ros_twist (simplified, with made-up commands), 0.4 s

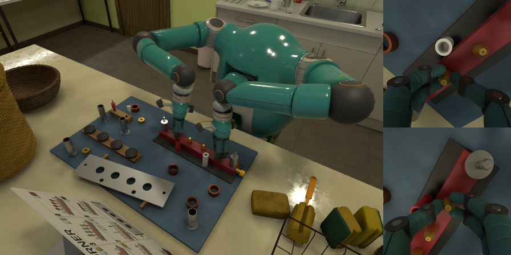R 432 -18 68, 12 -2 -99, -69 -72 -6, 6, tips 0 -13 145, 12 11 146, -12 10 145. L 388 149 67, 8 8 -99, -52 -85 -11, 6, tips 0 12 145, 12 -10 146, -12 -13 146. Base. Camera 833 493 683, -50 -54 -67, -75 66 2

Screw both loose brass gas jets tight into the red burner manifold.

right_twist: {linear: {x: 0.001, y: -0.003, z: 0.000}, angular: {x: 0.21, y: -0.06, z: -2.00}}
right_gripper: {position: 0.000}
right_thumb: {thumb_x: 0.000, thumb_y: 0.000, thumb_z: 0.000}
right_index: {index_x: 0.000, index_y: 0.000, index_z: 0.000}
right_middle: {middle_x: 0.000, middle_y: 0.000, middle_z: 0.000}
left_twist: {linear: {x: -0.004, y: 0.003, z: -0.001}, angular: {x: 0.17, y: 0.16, z: -2.04}}
left_gripper: {position: 0.000}
left_thumb: {thumb_x: 0.000, thumb_y: 0.000, thumb_z: 0.000}
left_index: {index_x: 0.000, index_y: 0.002, index_z: -0.001}
left_middle: {middle_x: 0.000, middle_y: 0.003, middle_z: -0.001}
cmd_vel: {linear: {x: 0.000, y: 0.000}, angular: {z: 0.000}}
